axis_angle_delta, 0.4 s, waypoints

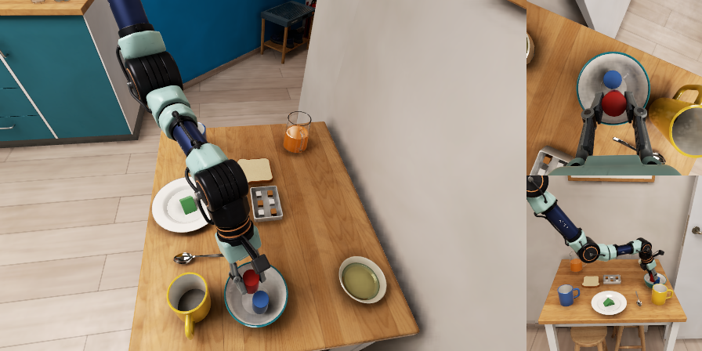R 534 249 85, 38 18 -91, 43 -90 0, 33. Camera 743 219 662, -64 13 -76, 14 99 5

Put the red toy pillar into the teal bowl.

position: 0.0 0.0 -3.2; rotation: 0.49 -0.87 -0.06 0.2; gripper: 0.0
